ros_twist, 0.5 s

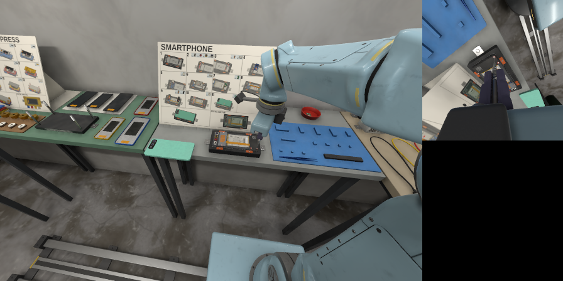R 387 92 99, 0 -2 -100, -93 36 -1, 7. Base. Head 8 46. Camera 19 196 426, 69 10 -72, 14 -99 0

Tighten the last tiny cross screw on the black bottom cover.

twist: {linear: {x: -0.003, y: -0.002, z: 0.020}, angular: {x: 0.00, y: -0.01, z: -0.69}}
gripper: {position: 0.000}
cmd_vel: {linear: {x: 0.000, y: 0.000}, angular: {z: 0.000}}
head: {pan: 0.00, tilt: 0.00}
